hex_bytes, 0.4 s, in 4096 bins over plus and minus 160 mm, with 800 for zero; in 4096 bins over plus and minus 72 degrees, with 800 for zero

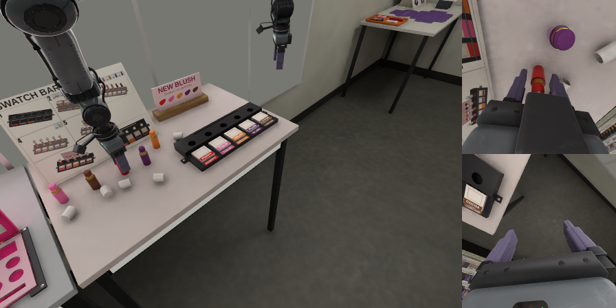R 193 418 1064, 0 100 0, 3 0 100, 94. L -396 556 578, 1 100 -1, 70 -1 -72, 48. Base. Camera 598, -3 67 74, 100 4 0

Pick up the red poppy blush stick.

8008008008008008000008067FC817800800800E9E800800800
